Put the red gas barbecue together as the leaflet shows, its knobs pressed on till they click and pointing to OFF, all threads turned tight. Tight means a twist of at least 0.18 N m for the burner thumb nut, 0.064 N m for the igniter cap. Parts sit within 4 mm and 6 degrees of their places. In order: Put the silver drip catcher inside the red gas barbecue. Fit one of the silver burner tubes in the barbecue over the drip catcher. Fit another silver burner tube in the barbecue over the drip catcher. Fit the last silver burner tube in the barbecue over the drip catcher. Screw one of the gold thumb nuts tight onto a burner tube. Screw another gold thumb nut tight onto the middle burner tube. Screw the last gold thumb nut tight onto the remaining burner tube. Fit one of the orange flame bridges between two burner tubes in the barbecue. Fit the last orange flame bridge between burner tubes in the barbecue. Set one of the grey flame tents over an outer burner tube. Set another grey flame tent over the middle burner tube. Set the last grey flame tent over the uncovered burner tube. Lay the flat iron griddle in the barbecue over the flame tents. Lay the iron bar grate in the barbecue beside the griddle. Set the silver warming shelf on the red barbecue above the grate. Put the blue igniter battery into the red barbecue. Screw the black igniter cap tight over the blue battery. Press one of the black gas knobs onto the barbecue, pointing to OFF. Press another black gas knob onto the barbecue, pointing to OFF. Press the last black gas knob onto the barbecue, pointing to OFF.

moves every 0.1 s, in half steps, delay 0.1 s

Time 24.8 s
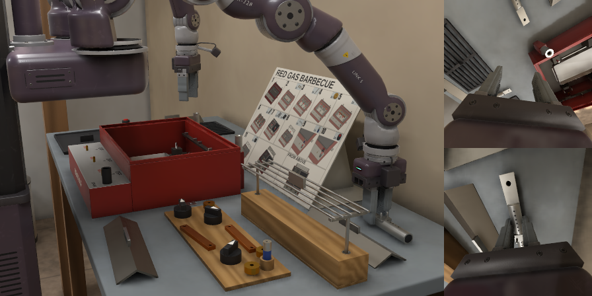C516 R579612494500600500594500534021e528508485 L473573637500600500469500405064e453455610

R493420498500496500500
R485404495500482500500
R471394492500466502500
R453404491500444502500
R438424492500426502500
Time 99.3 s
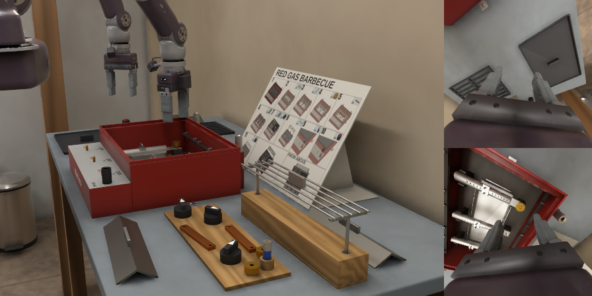C516 R466579599500600501548499588064e438476553 L418573656500600500404500527064e398456627

R532490385498466500500
R531502381498466500500
R531506381498468500500
R531508381498470500500
R533508381498472500500
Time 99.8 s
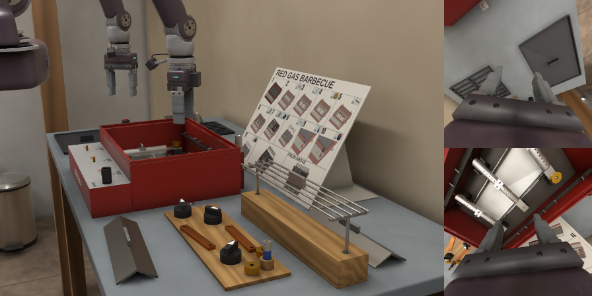C516 R475576569500600501520499598064e445464538 L418573656500600500404500527064e398456627

R531508381500472500500
R531510381500476500500
R533510379498480500500
R533508381498484500500
R531508381498488499500
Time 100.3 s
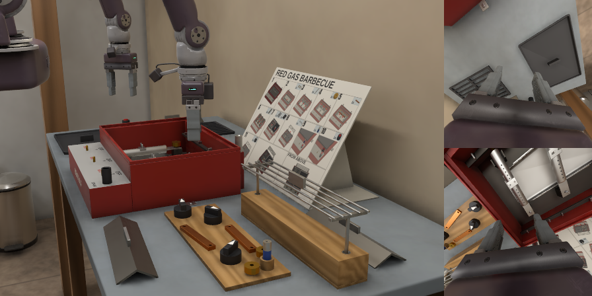C516 R484579538500600501496499600064e455461520 L418573656500600500404500527064e398456627

R531510381498490499500
R531510381498490500500
R533510381498490500500
R533508381500488498500
R531508381500484498500
